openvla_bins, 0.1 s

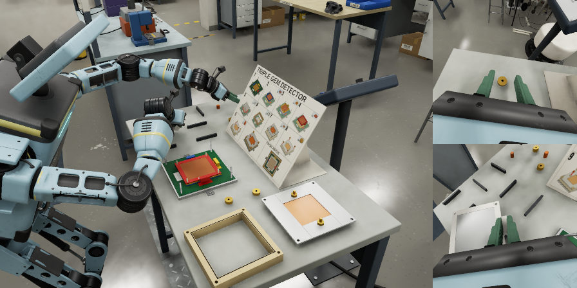R -149 -77 1334, 21 21 96, 97 9 -23, 10. L 91 -205 1570, 79 34 51, 30 51 -81, 42. Base. Camera 749, -5 -84 -54

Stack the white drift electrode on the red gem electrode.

129 131 124 129 141 136 0 128 128 128 128 128 128 98 128 128 128
